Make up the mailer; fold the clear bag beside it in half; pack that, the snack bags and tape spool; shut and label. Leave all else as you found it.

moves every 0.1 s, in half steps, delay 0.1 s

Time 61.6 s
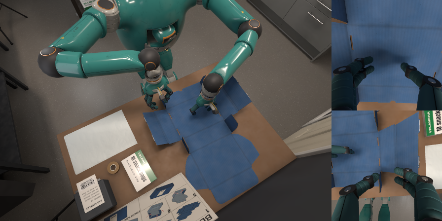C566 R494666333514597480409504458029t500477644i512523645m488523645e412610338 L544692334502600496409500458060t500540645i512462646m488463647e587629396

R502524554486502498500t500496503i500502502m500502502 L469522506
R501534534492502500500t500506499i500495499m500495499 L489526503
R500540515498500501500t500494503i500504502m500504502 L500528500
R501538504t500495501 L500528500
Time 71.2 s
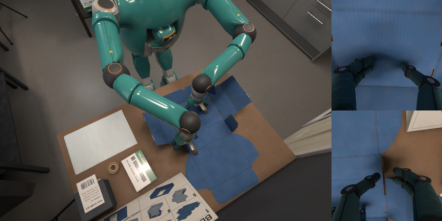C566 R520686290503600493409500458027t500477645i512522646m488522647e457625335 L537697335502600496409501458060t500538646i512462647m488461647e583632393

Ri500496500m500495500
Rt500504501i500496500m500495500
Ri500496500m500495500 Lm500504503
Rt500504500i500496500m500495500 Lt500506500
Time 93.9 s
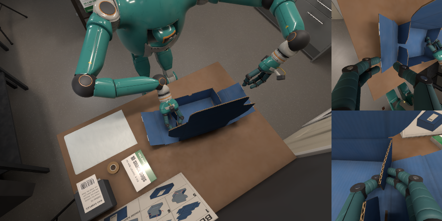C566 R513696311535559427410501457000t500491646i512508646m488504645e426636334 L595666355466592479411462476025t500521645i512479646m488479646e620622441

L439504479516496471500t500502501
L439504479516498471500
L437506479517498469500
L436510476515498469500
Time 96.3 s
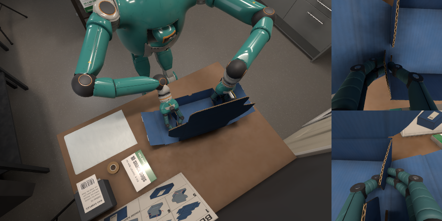C566 R513696311534562429409501458000t500491646i512508646m488504645e426636334 L568689347501600496405499469002t500510646i512490647m488493647e606628413

R501510498522508512500 L502522484508500502500t500489495i500508497m500505497
R502510499514516508500 L497524487t500485493i500512496m500508495
R502510501505524504500 L490520491
R499510502490518497500i500492498m500489495 L493514496m500509496
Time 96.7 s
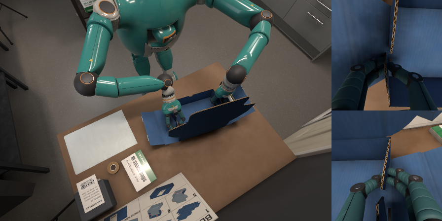C566 R514695311524571434406501467000t500491646i512508645m488505646e429633333 L568692345500600499405500469000t500508645i512491647m488494646e604629410

R498512501481506495500e516518502
R498512499485502496500
hold
hold
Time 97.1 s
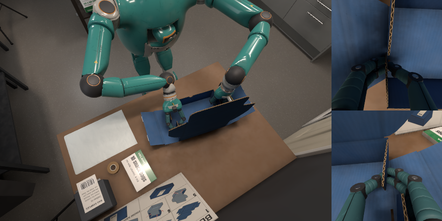C566 R514695311522562425404501472000t500491646i512507646m488505646e433635333 L567693344500600499405500469000t500507645i512491647m488494645e603630409

R499510498496500499500
R499510498492500498500
R499510498494500498500
L499508502
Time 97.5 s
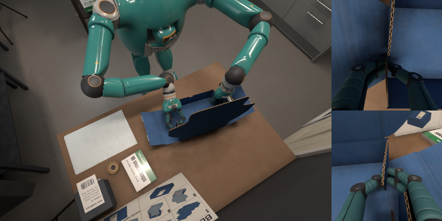C566 R514695311523559423404501472000t500491646i512507646m488505646e434637333 L567693344500600499405500469000t500507645i512491647m488494645e603630409

hold
hold
R499510498496500499500
R499510498492500498500
hold
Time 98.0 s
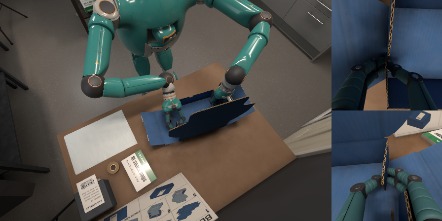C566 R514695311523558422404501472000t500491646i512507646m488505646e434637333 L567693344500600499405500469000t500507645i512491647m488494645e603630409

hold
R498510499492500498500e508500500
R498510499490500497500e513496499
hold
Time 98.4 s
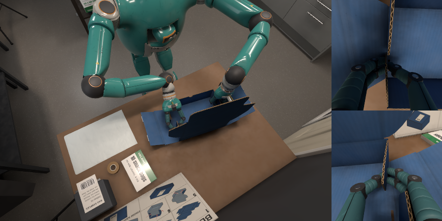C566 R514695311524557421404501472000t500491646i512508646m488505646e434637333 L567692344500600499405500469000t500507645i512492647m488494645e603630409

R499512498492500498500 Li500511495m500508497
hold
hold
R497512497503500503500 L496502501
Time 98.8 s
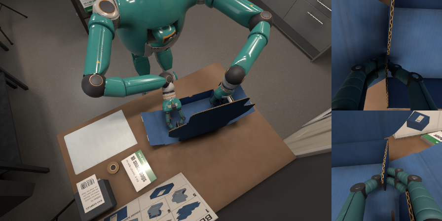C566 R514695311524556421404501472000t500491646i512507646m488505645e435635333 L567692344500600499405500469000t500507645i512492646m488494645e603630409

R497512497517500507500 L494498500
R499512496523500508500 L490504497
R497512495525500509500 L491514495
R495506496517496505500 L495516496
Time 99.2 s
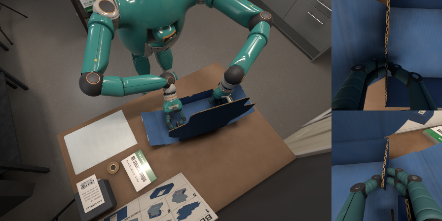C566 R514695311521567429404500472000t500491646i512507646m488505646e434633333 L566692344500600499405500469000t500507645i512492646m488493646e602629409

R492502498506492502500 Lm500510496
R486502496498490499500
R485504494492488498500m500487494
R488510497485492496500
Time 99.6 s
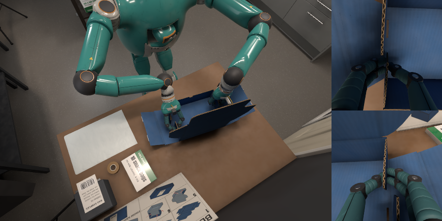C566 R512695310525569432406501466000t500491646i512507646m488505646e430630333 L566693343500600499405500470000t500507645i512492646m488492646e602630408

R494512498481498493500
R496514499487500494500
hold
R496518501
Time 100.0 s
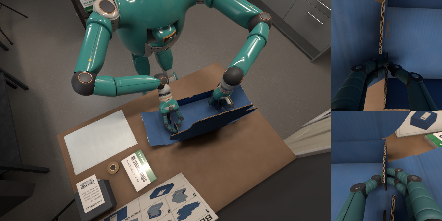C566 R511694310529562427407501464000t500491646i512507646m488505646e427632333 L566693343500600499405500469000t500507645i512492646m488492646e602630408

Ri500491496m500490496
hold
L499506502t500491496i500508497m500508497
Lt500497499i500503499m500503499
L499504502t500501500i500499500m500499500
Lt500502500i500498500m500498500
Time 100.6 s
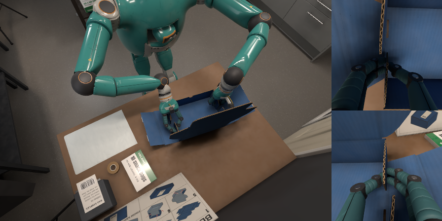C566 R511694310529563428407501464000t500491646i512506646m488505646e427632333 L566693344500600499405500470000t500508645i512492647m488492646e602630408

L499502502t500503500i500497500m500497500
Lt500504500i500496500m500496500
L500490500498500501500t500513500i500488500m500488500
L501456502495500503500t500520500i500481500m500481500
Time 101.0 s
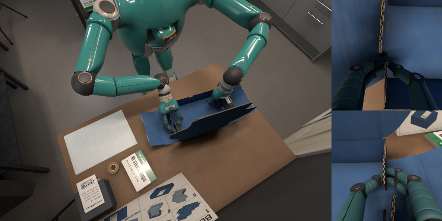C566 R511694310529563428407501464000t500491646i512506646m488505646e427632333 L565693344500600499405500469007t500512645i512488647m488488646e602630409

L504420507490500506500t500520500i500481500m500481500
L516406511487500511500
L534412513486500515500i500493500
L560436514484502522500
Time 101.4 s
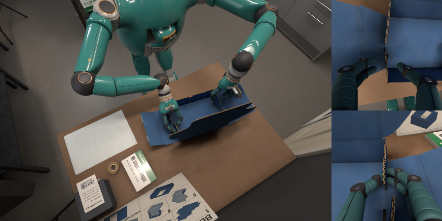C566 R511694310529563428407501464000t500491646i512507646m488505646e427632333 L568676346494599491405491470047t500533645i512469647m488469646e607624414

L581458516484504529500
L591472516485504531500
L593480517483504531500
L589500516483504531500
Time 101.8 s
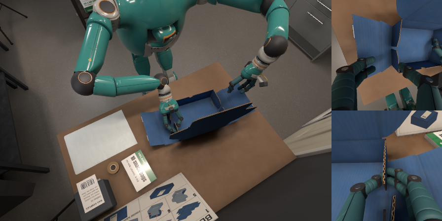C566 R511694310529563428407501464000t500491646i512507646m488505646e427632333 L585667349473594479409468475050t500534645i512467647m488467646e617623431

L587520515485504531500
L583540514485504531500
L581554514485504531500
L579560513485506531500e500544508
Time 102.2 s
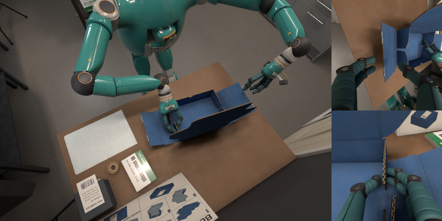C566 R511694310529563428407501464000t500491646i512507646m488505646e427632333 L603672353451582470418445483050t500534645i512467647m488467646e621629443

L573558514486506529500
L544538508491502516500
L514514502498500506500
hold
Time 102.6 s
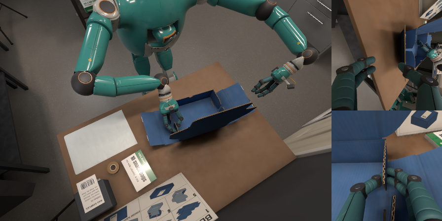C566 R511694310529563428407501464000t500491646i512507646m488505646e427632333 L615681355437570466429431490050t500534645i512467647m488467646e621637443

hold
L500502500
hold
hold
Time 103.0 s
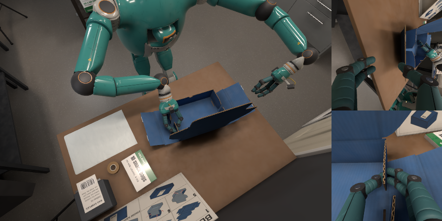C566 R511694310529563428407501464000t500491646i512507646m488505646e427632333 L615681355437570466429431489050t500534645i512467647m488467646e620638442

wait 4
L489524495498502508500
L476548489496504515500
L464546486496502515500
Ri500492496m500489495 L461524485495502511500
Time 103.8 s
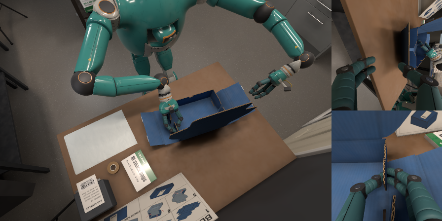C566 R511694310529563428407501464000t500491646i512507646m488505646e427632333 L612686354433566466432427492050t500534645i512467647m488467646e619642441

L461496483495502509500
L462474479496502507500
L463462475493500504500
L464460472492500500500
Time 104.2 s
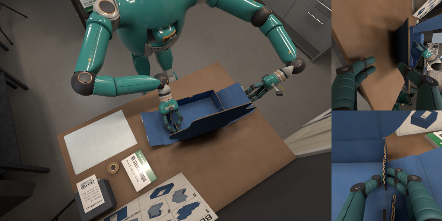C566 R511694310529563428407501464000t500491646i512507646m488505646e427632333 L604686351428560465438422495050t500534645i512467647m488467646e618645440

L463464469492500498500
L458468466492500498500
L456476465490500497500
L456480465490500497500
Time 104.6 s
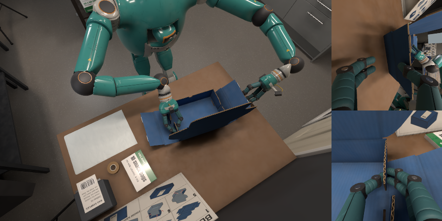C566 R511694310529563428407501463000t500491646i512507646m488505646e427632333 L595678344428558461437422500050t500534645i512467647m488467646e618643439

L454490465492500498500
L452500464492500498500t500501501
L449512467492500498500
L447518473
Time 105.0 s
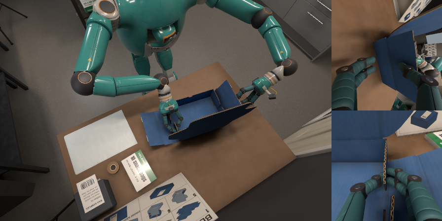C566 R511694310529563428407501463000t500491646i512507646m488505646e427632333 L585675337429557458436424505049t500534645i512467647m488467646e617644435

L446522479e492508483
L449522482t500501500e492506485
L468516489
hold
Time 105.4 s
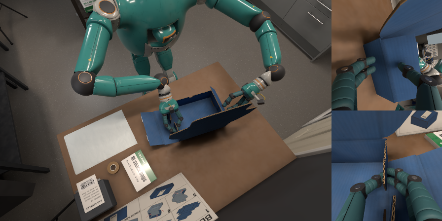C566 R511694310529563428407501464000t500491646i512507646m488505646e427632333 L574679332430556456435424507049t500533646i512467647m488467646e615646431

L496504499t500502500
hold
Lt500502500
L498504499501500496500t500497500i500504500m500504500
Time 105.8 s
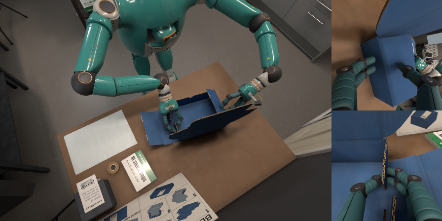C566 R511694310529563428407501464000t500491646i512507646m488505646e427632333 L573680331430556456435424507049t500534645i512467647m488467646e614646431

L494510500502496484500t500496500i500505500
L487514501503492472500t500495500i500505500m500505500
L490518499503490466500i500505500m500504500
L494520498506488464500t500495500i500505500m500504500
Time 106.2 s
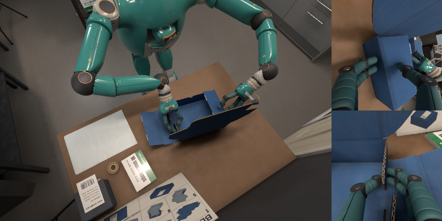C566 R511694310529563428407501464000t500491646i512507646m488505646e427632333 L571681331440565454426433503043t500532646i512472647m488471646e615643431

L497518495508486465500t500495500i500505500m500504500
L498518493507486467500t500499500i500505500m500504500
L500518492505486466500t500501500i500505500m500504500
L500518492505486466500t500501500i500505500m500504500
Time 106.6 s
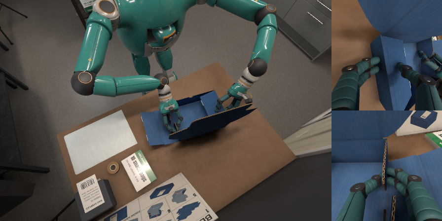C566 R511694310529563428407501464000t500491646i512507646m488505646e427632333 L570685330462579452412454493037t500531646i512477647m488476646e615635429

L500518492507486467500i500505500m500504500
L500518492507484467500i500505500m500504500
L500518492508484465500t500499500i500499500m500504500
L502520492506484464500t500499500m500504501
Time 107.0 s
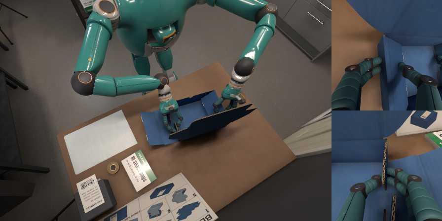C566 R511694310529563428407501464000t500491646i512507646m488505646e427632333 L570688329488587453405476481035t500533646i512482647m488480646e613630423

L508526492503484468500i500498500m500504501
L515528492502486471500t500499500i500501500m500499500
L514520495503490482500t500485496i500511496m500509496
L509510498502496492500t500472491i500521492m500518492
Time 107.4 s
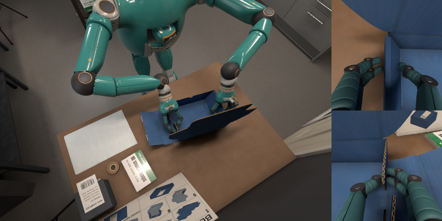C566 R511694310529563428407501464000t500491646i512507646m488505646e427632333 L572692327511588454404497472035t500534646i512481647m488483647e607629415

L508504500t500464485i500526488m500524488
Lt500471487i500519491
L508500500t500469486i500521490m500521490
hold
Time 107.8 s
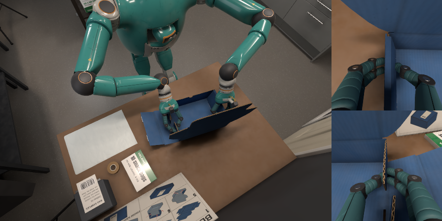C566 R511694310529563428407501464000t500491646i512507646m488505646e427632333 L572693327513588454404499471016t500523643i512490643m488491643e607630414

L508500500i500521490m500521490
L504500499t500481492i500518492m500518492
L506500500t500486495i500513495m500514495
Lt500484494i500514494m500514494
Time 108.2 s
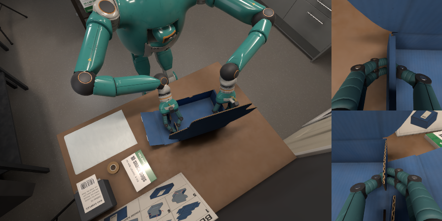C566 R511694310529563428407501464000t500491646i512507646m488505646e427632333 L573693328513588455404499471003t500516642i512496643m488496643e607630414

L506500500t500479490i500516492m500516491
L506500500t500475487i500518490m500518489
L508502500
Lt500473486i500520489m500520489
hold
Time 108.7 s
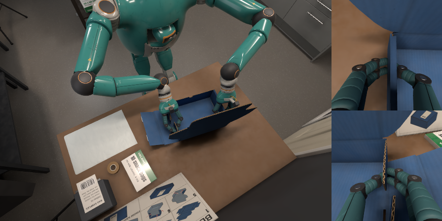C566 R511694310529563428407501464000t500491646i512507646m488505646e427632333 L574693328513588454404499471003t500517643i512497643m488497643e607630415

Li500519490
hold
L509500498
L509500498499498498500t500474487i500518490m500517490
L509498498489492495500t500480491i500513493m500513493e505496505
L508496500477488492500t500486495i500509496m500509496
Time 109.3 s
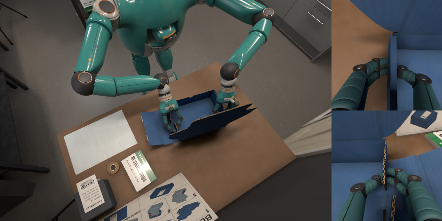C566 R511694310529563428407501464000t500491646i512507646m488505646e427632333 L574693328514587453405499470003t500518643i512497644m488498644e607630415

L507494498472488488500t500489496i500506497m500506497
L507496498470486488500t500490497i500504498m500505498
L507500498470486488500t500492498i500502499m500504499
L507504496472488490500t500492498i500501500m500503499
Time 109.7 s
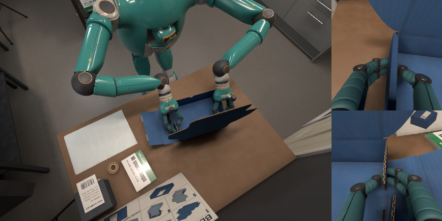C566 R511694310529563428407501464000t500491646i512507646m488505646e427632333 L574691327525575438408500462005t500520644i512498644m488497644e609632417

L505514495479492492500t500493498m500502499
L507522498487496494500i500499500
L507522498m500502499
L506524500t500494498
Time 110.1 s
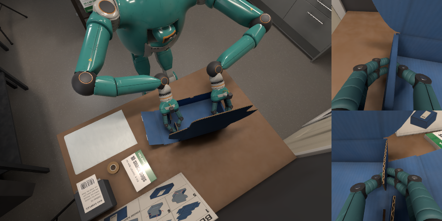C566 R511694310528563427407501464000t500491646i512507646m488505646e428632333 L574693327531564430409499459006t500520644i512497644m488496644e608637417

L506530500
L506536500i500501500m500502499
L506536500
hold
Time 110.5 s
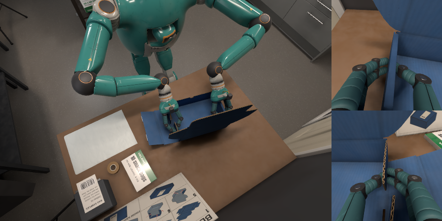C566 R511694310528563427407501464000t500491646i512507646m488505646e428632333 L574694327530566431409498459006t500519644i512497644m488495645e608638417

hold
hold
R500510500 L506514502
R504504501492496498500 L502500507
